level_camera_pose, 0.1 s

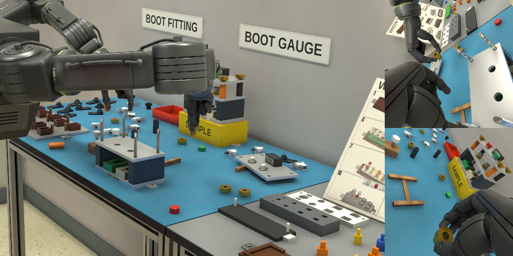R 16 409 1504, 0 100 4, 5 -4 100, 16, tips 13 24 104, 19 52 105, 4 53 104, -8 34 48, -18 34 44. L -171 384 1575, 12 99 10, -91 7 41, 33, tips 13 -8 105, 13 -71 106, 5 -37 62, -8 -34 55, -18 -33 50. Base. Camera 549, 1 27 96, 100 -4 0
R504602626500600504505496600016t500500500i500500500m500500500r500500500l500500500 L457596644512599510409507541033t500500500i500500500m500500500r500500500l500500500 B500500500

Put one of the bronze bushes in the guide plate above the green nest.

R486597629499600507495493600001t503521493i499488495m500492497r499501499 L454595654507599507400507505035t500501500i500499500
